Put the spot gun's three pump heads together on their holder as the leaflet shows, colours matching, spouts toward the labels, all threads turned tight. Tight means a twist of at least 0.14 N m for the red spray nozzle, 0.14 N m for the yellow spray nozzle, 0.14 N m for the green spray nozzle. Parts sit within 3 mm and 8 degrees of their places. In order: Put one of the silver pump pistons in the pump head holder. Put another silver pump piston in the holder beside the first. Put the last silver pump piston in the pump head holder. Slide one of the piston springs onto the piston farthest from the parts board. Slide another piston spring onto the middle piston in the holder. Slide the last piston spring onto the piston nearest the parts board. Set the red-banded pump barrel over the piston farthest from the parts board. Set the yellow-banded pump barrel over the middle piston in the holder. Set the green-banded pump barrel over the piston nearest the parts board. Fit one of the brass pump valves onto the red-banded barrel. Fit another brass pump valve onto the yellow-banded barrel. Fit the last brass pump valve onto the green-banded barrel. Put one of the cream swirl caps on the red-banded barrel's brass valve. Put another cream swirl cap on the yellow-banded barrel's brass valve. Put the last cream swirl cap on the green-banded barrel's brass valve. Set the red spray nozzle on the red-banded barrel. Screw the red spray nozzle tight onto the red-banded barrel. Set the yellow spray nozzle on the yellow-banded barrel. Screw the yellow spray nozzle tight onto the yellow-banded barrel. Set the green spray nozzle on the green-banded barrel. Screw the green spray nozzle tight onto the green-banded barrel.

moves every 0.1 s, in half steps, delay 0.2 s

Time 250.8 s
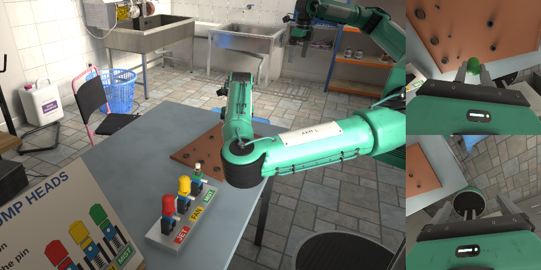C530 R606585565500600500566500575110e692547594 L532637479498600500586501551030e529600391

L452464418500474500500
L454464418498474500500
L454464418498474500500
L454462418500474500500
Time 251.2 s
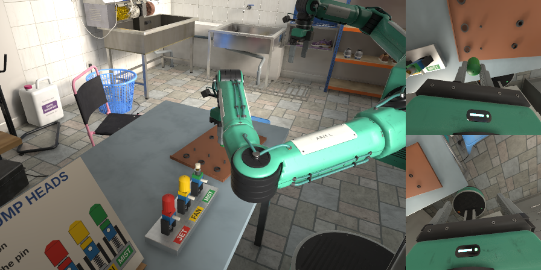C530 R606585565500600500566500575110e692547594 L521630461499600500574501567030e532594373

L452462418500476500500
L452464418498476500500e527470443
L455466420498474500500
L458470423500474502500
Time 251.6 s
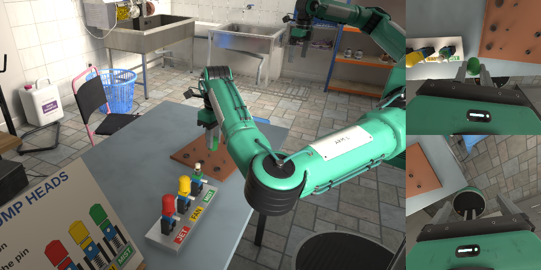C530 R606585565500600500566500575110e692547594 L510622442499600500560501580030e538588358

L463480432500478502500
L476504454500486500500
L489526478
L498528492498498500500
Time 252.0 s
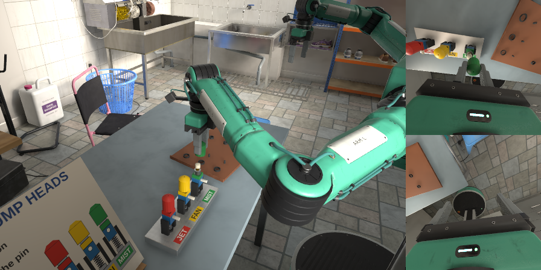C530 R606585565500600500566500575110e692547594 L501617426499600500544501590030e544583347

L502518500
hold
hold
L502498500
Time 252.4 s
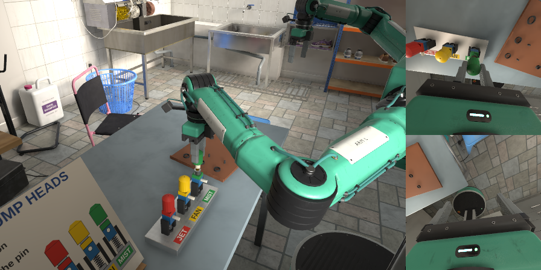C530 R606585565500600500566500575110e692547594 L500623424499600499543501590030e546583345

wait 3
L504496501
L505496503
hold
hold
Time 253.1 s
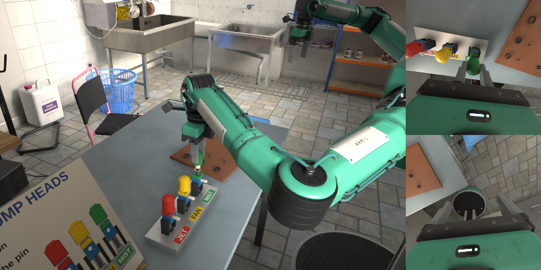C530 R606585565500600500566500575110e692547594 L500623424499600499543501590030e546583345

hold
L504498499
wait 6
L502504502
L500512502
L500518500
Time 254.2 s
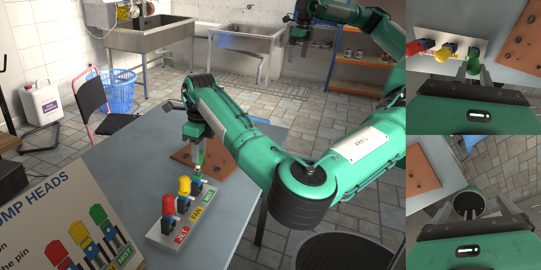C530 R606585565500600500566500575110e692547594 L500623424499600499543501590030e546583345

L502522500
L504518499
L504512501
hold
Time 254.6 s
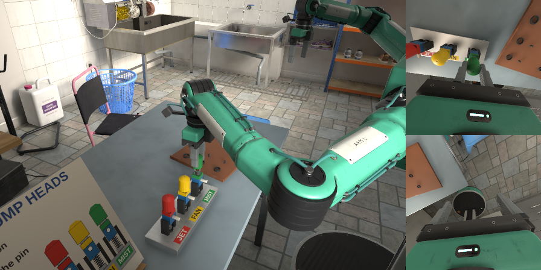C530 R606585565500600500566500575110e692547594 L500627424499600499543501590030e546583345

L502500500
L502498500
hold
hold
hold
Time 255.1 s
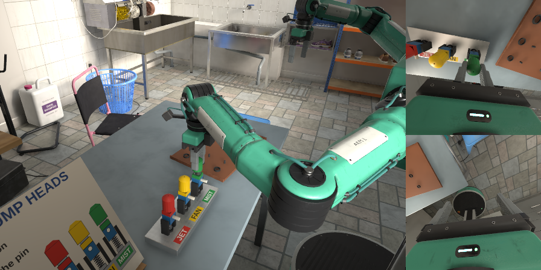C530 R606585565500600500566500575110e692547594 L500629424499600499543501590030e546584345

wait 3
L502500500
hold
L502500502
L502500502
L504500499
L504502499
L502504500
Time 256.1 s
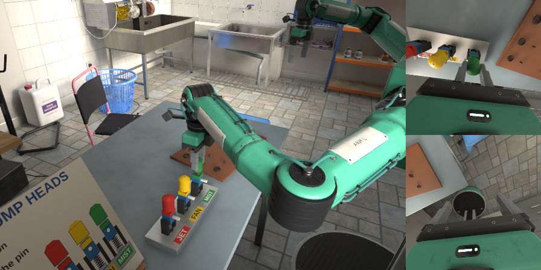C530 R606585565500600500566500575110e692547594 L500630425499600499543501590030e546584345

hold
L502506500
L502508500
hold
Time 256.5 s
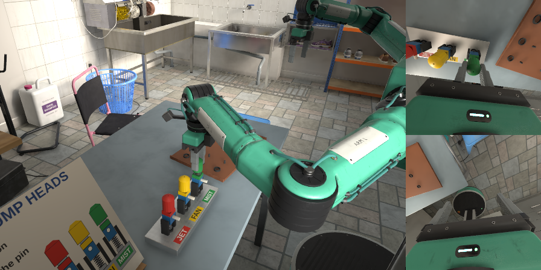C530 R606585565500600500566500575110e692547594 L500630424499600499543501590030e546584345

hold
L502500500
L502490500
hold
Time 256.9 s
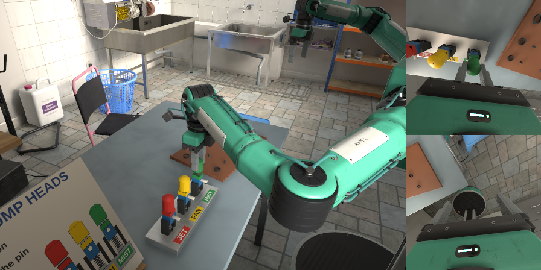C530 R606585565500600500566500575110e692547594 L500630424499600499543501590030e546584345

L504492501
hold
hold
hold
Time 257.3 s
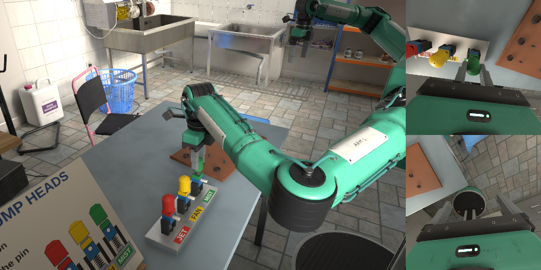C530 R606585565500600500566500575110e692547594 L500629425499600499543501590030e546584345

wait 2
L502500500
L500504498
hold
L502500500
L504500501
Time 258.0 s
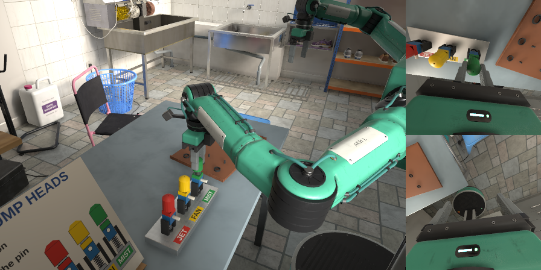C530 R606585565500600500566500575110e692547594 L500629424499600499543501590030e546584345

L504500501
L502502500
hold
L502504500
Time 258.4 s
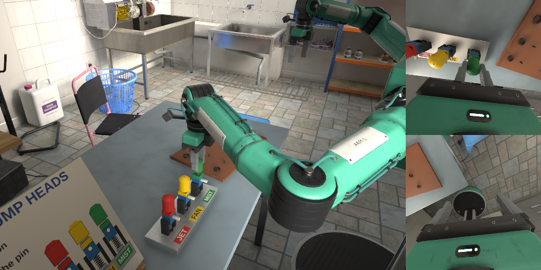C530 R606585565500600500566500575110e692547594 L500630425499600499543501590030e546584345

L502506500
L502508500
hold
L502510500
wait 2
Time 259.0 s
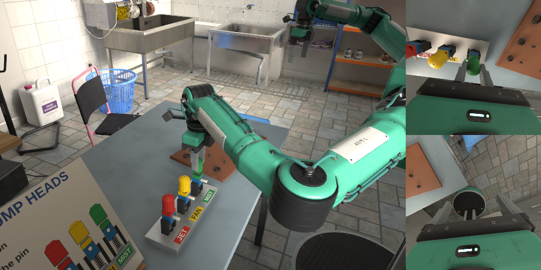C530 R606585565500600500566500575110e692547594 L500630425499600499543501590030e546584345

L502500500
L502492500
L502490500
hold
hold
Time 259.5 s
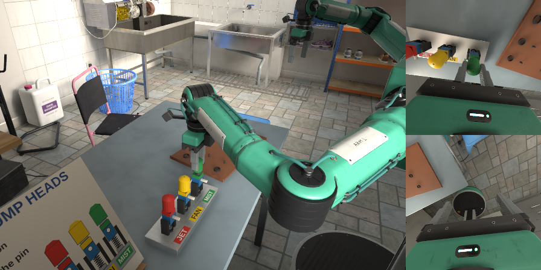C530 R605585565500600500566499575110e692547594 L500629425499600499543501590030e546584345

hold
hold
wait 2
L502500500
L502502500
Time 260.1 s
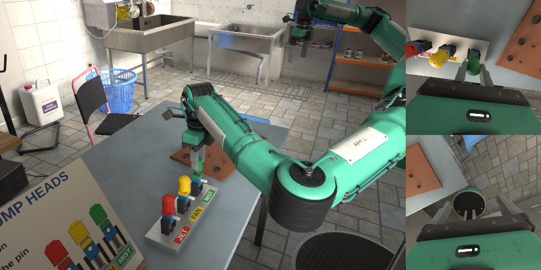C530 R606585565500600500566500575110e692547594 L500629425499600499543501590030e546584345

L502502500
hold
L502500500
L502502500
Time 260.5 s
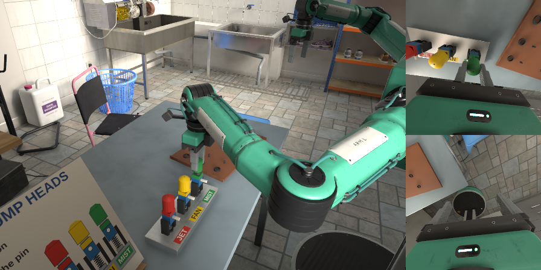C530 R606585565500600500566500575110e692547594 L500629424499600499543501590030e546584345

hold
L504502499
L502504500
L502506500
hold
L502508500
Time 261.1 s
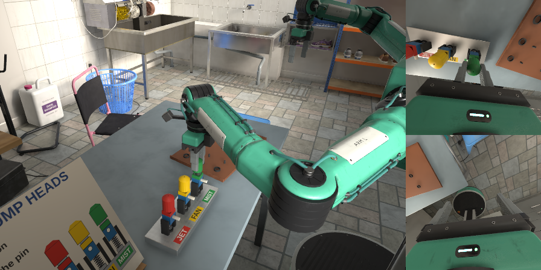C530 R606585565500600500566500575110e692547594 L500630424499600499543501590030e546584345

hold
hold
L502498500
L502490500
L502490500
